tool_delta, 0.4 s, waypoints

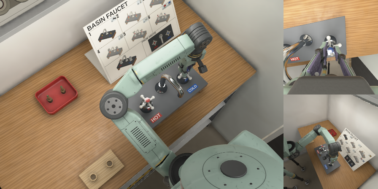R 235 1174 596, 0 100 0, 87 0 49, 21. Base. Camera 1328, 4 92 38, 100 -5 0

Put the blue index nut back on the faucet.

R500499503500500602490 B499500500
